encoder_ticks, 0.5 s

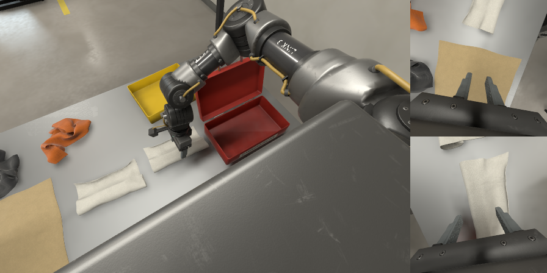R joints 81 18 -120 104 -52 -15 83, 434 -109 77, 1 14 -99, 100 -2 0, 74. L joints 98 66 -123 104 -60 4 36, 439 456 174, 1 -14 -99, -100 0 -1, 31. Torso joints 862. Base. Head -31 61. Camera 106 -34 740, 41 -25 -87, -52 -86 0
2973,2252,687,3231,1455,1877,2995,74,3167,2798,653,3230,1367,2090,2461,31,862,0,0,2048,1694,2742

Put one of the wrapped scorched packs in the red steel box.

2942,2246,682,3195,1473,1866,2976,71,3167,2798,653,3230,1367,2090,2461,31,862,0,0,2048,1694,2742
